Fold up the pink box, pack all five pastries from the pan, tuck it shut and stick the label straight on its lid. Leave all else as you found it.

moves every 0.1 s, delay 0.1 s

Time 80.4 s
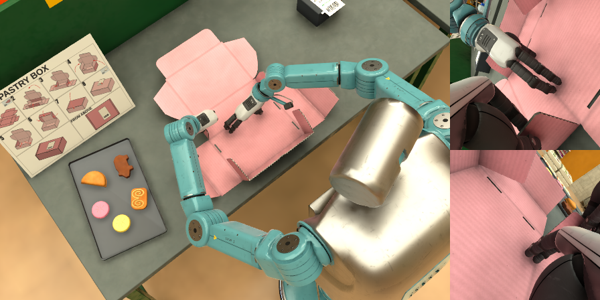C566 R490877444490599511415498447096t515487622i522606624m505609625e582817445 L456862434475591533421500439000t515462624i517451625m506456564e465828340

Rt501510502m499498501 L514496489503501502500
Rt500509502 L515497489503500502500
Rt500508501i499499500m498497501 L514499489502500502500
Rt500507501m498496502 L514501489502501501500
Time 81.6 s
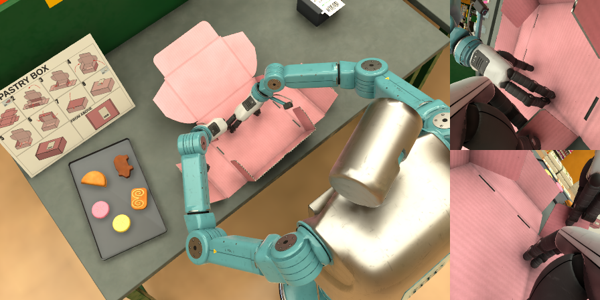C566 R489877444490599511416498446090t515494625i521600625m504598626e582816445 L462861428470587539421500439000t515462624i517450625m506455563e464834329

Rm499497500
Rm499498500
Rt501500500m499499500
Rm499500501
R502505502
R502509501m499501501
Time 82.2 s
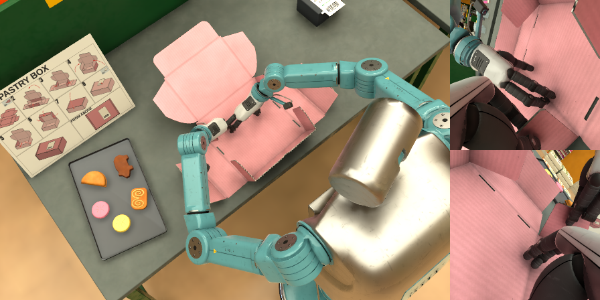C566 R489877444490599511416498446090t515494624i521601626m504598625e582816445 L462861428470587539421500439000t515462624i517450625m506455563e464833329

R502511501m500502500 L503501498499499500500
Rt501501500 L506501496499498499500
Rm500504500 L508501494500497499500
Rt502503501m500505501 L509501493500497499500
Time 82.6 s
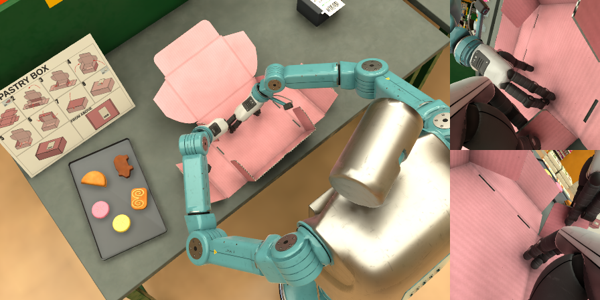C566 R489877443490599512416497446091t514493624i521601626m504597625e582817445 L463861427469587538422500437000t515462624i517450625m506455563e465834327

Rt502504501 L510502492500497500500
Rm500506501 L510503493
Rm499507501 L511503493500500501500
Rt503503501 L511504493501501501500
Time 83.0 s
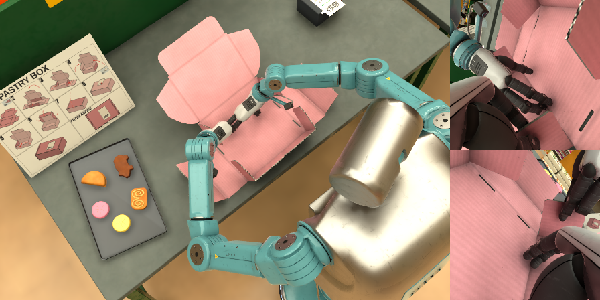C566 R490877443489599511416497446091t514494624i521601626m505598625e583817445 L466861424467587538425500434000t514462623i517450625m506455563e465836324

Rm497507501 L509504494
Rt503503501m497508500 Lt506472486
hold
Rt504503501m496508500 L504501499
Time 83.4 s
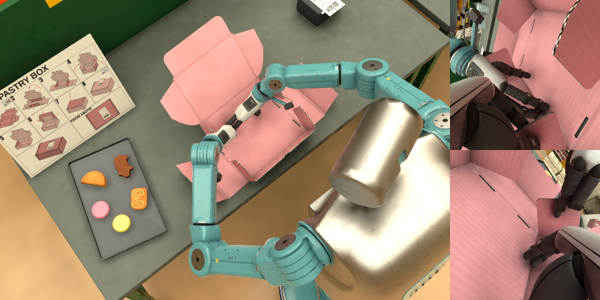C566 R490877443489599511416497446091t514494624i521601626m506599625e583817445 L468862422466585539425500434000t514462623i517450625m506455563e466837321

Rm496509500
hold
Rm495510500
Rt505503501 L507504496500500500500
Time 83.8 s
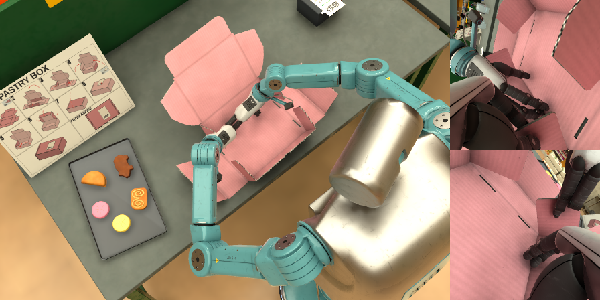C566 R490877443489599511416497445091t514494625i521601626m506599625e583817445 L468862422466585539425500434000t514462623i517450625m506455563e466837321

R501510502 L511508491501500501500
R505505501500499498500m494511500 L513510489
R510497500500497498500t506502500m494511499 L511511489500500500500
R513485499500497498500 L509513490500500500500
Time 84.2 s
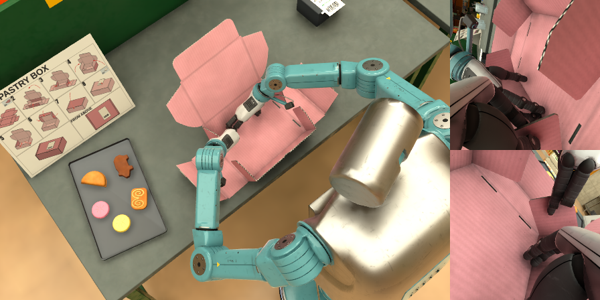C566 R491877443491599511418499443092t515496625i521601626m503606626e584816446 L471864419464584541425500434000t515461623i517450625m506455563e467840316

R514474498499498499500t500500501i500498500m501500499 L508514491
R514466499t497496500i500501500m504492501 L506516492500501500500
R515463499t496496500i500501500m504492501 L505516493
R518462495t498497499e519480514 L503512495
